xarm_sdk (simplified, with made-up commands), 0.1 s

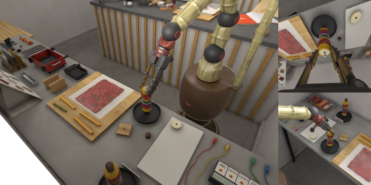R 618 5 204, 52 1 -86, -1 100 0, 46. Base. Camera 1024 493 759, -43 -59 -68, -78 62 -4
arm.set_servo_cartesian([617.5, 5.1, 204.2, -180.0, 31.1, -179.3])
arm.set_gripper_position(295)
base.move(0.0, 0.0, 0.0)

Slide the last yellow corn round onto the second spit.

arm.set_servo_cartesian([617.4, 5.0, 204.4, -180.1, 31.1, -179.3])
arm.set_gripper_position(372)
base.move(-0.1, 0.0, 0.0)
